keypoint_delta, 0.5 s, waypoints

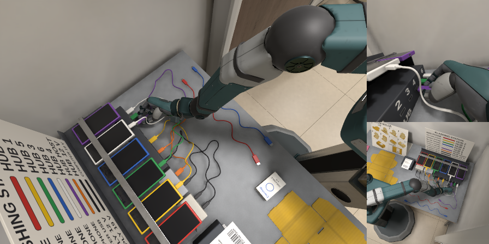R -189 679 236, -71 55 -44, -58 -10 81, 4, tips 15 34 124, 16 61 125, 6 45 62. Base. Camera 719, -5 95 31, 100 5 0

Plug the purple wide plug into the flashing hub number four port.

R499500500497499504503500497t500507499i501492498m500500500 B500500500
